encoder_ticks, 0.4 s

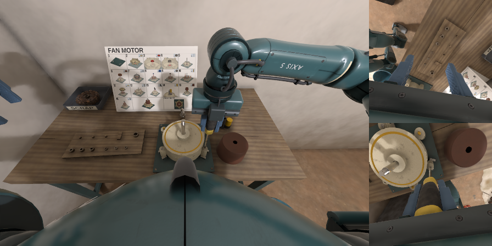R joints 93 31 -82 120 -83 97 -85, 346 -74 189, 0 -1 -100, -9 -100 1, 29. L joints 137 86 -105 119 -71 115 -33, 311 390 298, 1 0 -100, 94 34 1, 62. Torso joints 388. Base. Head 0 50. Camera 106 0 492, 64 0 -77, 0 -100 0
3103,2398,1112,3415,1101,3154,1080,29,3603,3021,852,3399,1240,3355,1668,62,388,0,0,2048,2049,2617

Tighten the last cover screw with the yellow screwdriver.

3123,2395,1085,3408,1107,3134,1702,0,3602,3021,851,3399,1239,3353,1668,62,389,0,0,2048,2049,2616
